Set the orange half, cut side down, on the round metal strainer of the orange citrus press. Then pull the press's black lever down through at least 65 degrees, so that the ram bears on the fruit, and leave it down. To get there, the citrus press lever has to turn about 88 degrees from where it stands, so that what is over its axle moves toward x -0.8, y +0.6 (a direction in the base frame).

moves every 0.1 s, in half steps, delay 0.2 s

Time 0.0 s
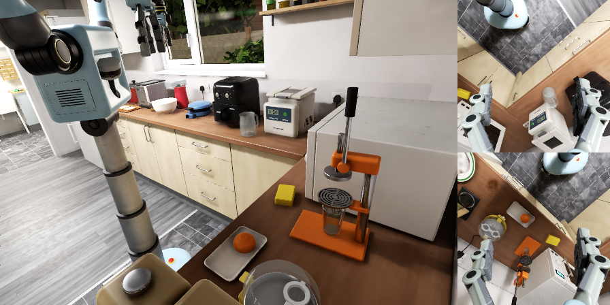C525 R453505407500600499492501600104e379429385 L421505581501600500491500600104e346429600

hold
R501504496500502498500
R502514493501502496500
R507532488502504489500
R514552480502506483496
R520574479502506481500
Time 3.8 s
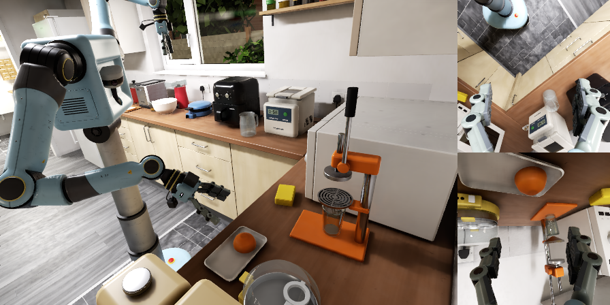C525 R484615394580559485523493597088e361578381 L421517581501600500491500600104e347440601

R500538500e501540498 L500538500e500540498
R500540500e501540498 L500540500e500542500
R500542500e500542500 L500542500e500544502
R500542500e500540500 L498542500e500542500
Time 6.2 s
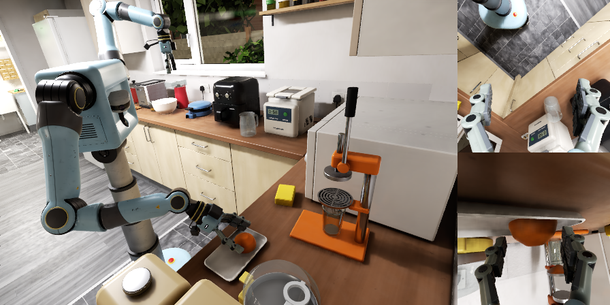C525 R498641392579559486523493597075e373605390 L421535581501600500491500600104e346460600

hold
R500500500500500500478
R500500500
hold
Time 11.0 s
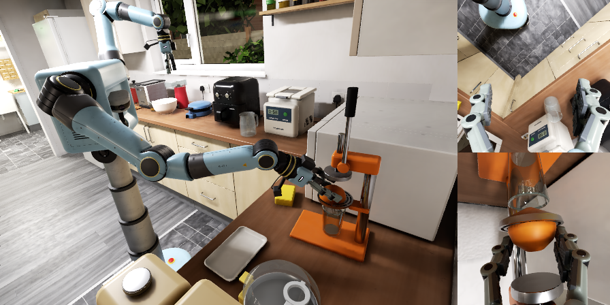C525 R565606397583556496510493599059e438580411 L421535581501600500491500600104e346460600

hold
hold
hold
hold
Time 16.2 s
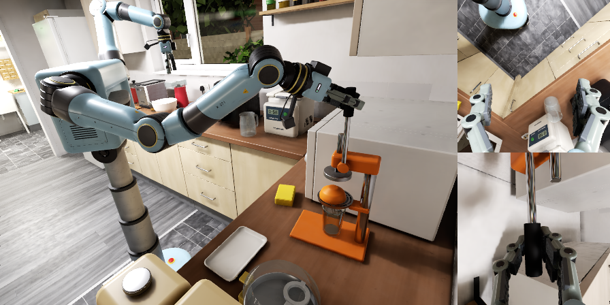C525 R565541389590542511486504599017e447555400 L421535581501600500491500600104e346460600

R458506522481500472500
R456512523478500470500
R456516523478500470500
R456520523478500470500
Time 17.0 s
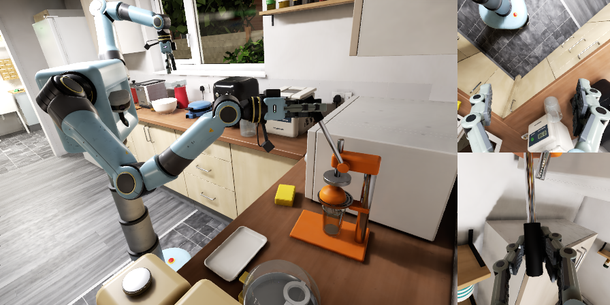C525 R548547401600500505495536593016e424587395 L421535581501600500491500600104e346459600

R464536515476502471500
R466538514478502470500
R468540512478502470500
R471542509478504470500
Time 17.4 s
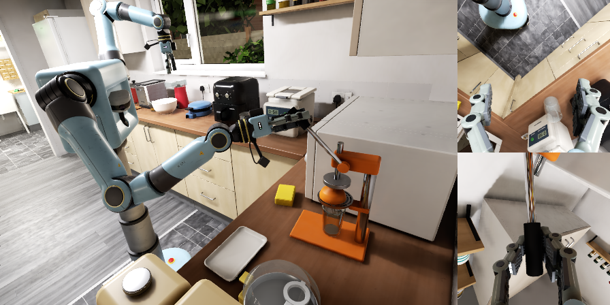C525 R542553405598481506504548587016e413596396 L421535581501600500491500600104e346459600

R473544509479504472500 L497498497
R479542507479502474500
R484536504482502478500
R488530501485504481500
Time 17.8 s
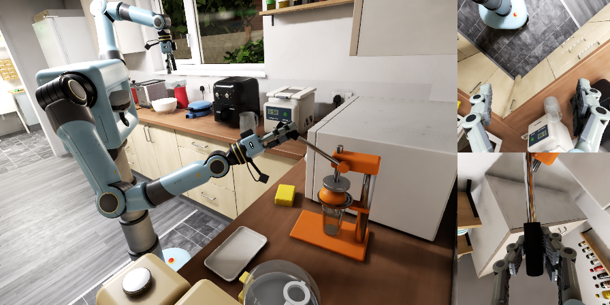C525 R536563409591459511517559579016e406602400 L421535581501600500491500600104e346460600

R490526500486504485500
R491524498488504486500 L499498496
R493524498488504486500
R493524498488504486500
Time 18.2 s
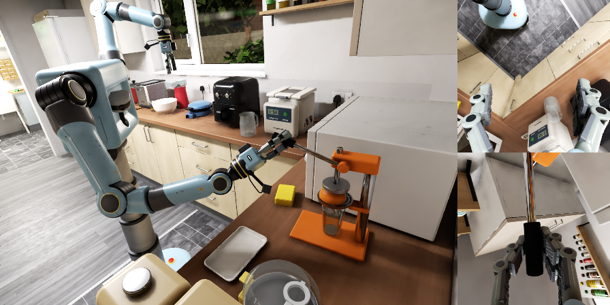C525 R534568410586450514524562575016e405603403 L421535581501600500491500600104e346460600

R493528498488504486500
R493528498491504490500
R495524497494504493500
R495520497
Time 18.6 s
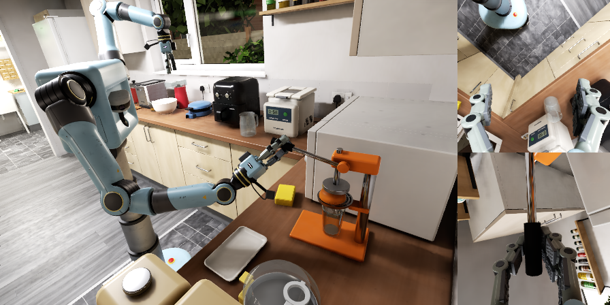C525 R533571411580443518530565570017e407603405 L421535581501600500491500600104e346460600

hold
hold
R498506492504504509500
R502496491510504514530
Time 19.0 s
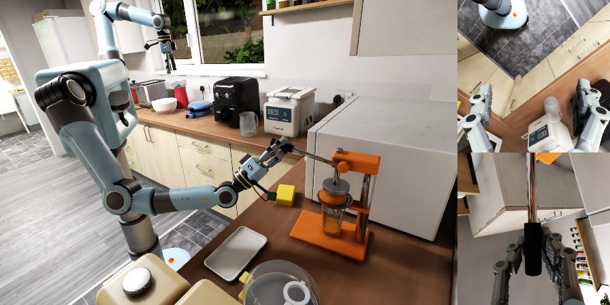C525 R533571411580442518531565570017e408603405 L421535581501600500491500600104e346460600

R501498494507502513500
hold
hold
R500498500
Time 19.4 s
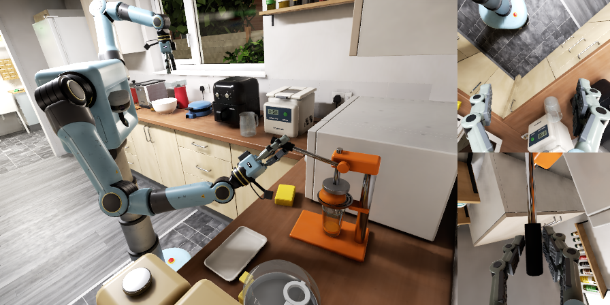C525 R534571409584447515527564572047e406604404 L421535581501600500491500600104e346460600

hold
R498500500
R490500502
R481500505500500500507
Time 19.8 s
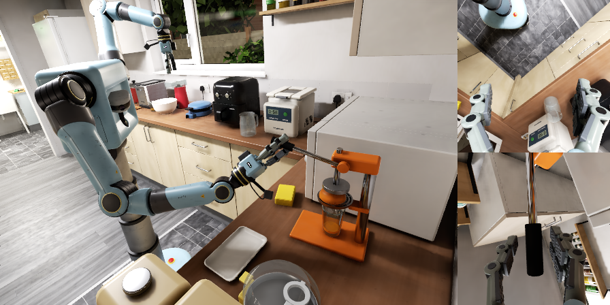C525 R533571410584447515527564572047e406604404 L421535581501600500491500600104e346460600

R462502511
R445504517500500498513
R427506520
R417506522500500500508
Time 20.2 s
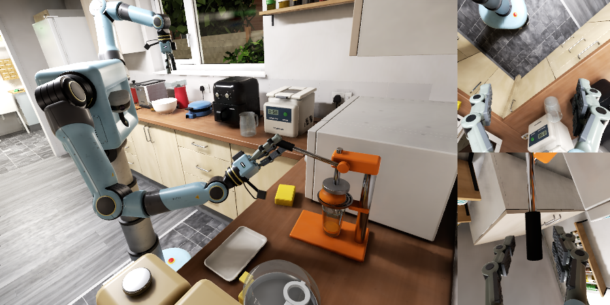C525 R524572413584447515527564572063e398606403 L421535581501600500491500600104e346460600

R423504523
R437502519500500498500
R456502513
R473502507
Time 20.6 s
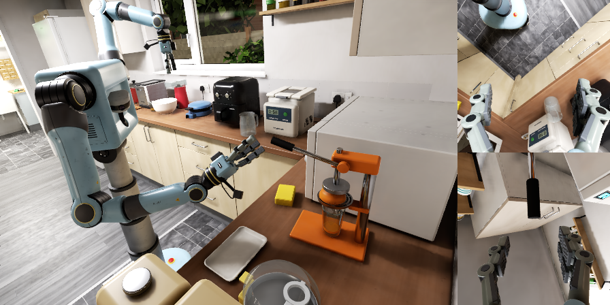C525 R509573417584448515527564572068e382609400 L421535581501600500491500600104e346460600

R488500503
hold
hold
hold
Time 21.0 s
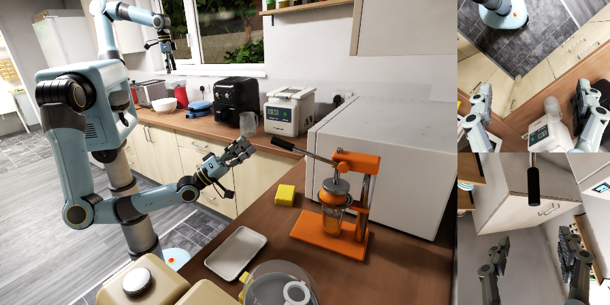C525 R506573418583447516527564572068e379609400 L421535581501600500491500600104e346460600

hold
hold
hold
hold
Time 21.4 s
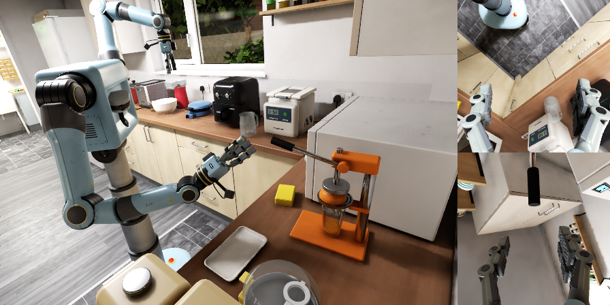C525 R506573418583447516527564572068e379609400 L421535581501600500491500600104e346460600

hold
hold
hold
hold
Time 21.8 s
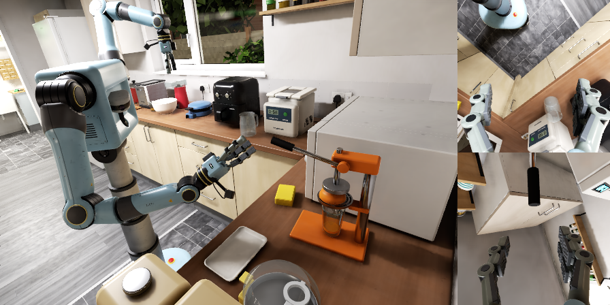C525 R506573418583447516527564572068e379609400 L421535581501600500491500600104e346460600

hold
hold
hold
hold
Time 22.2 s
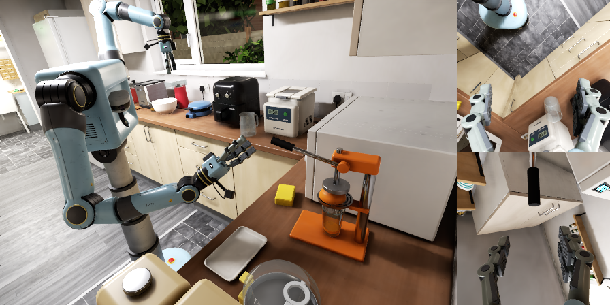C525 R506573418583447516527564572068e379609400 L421535581501600500491500600104e346460600

done
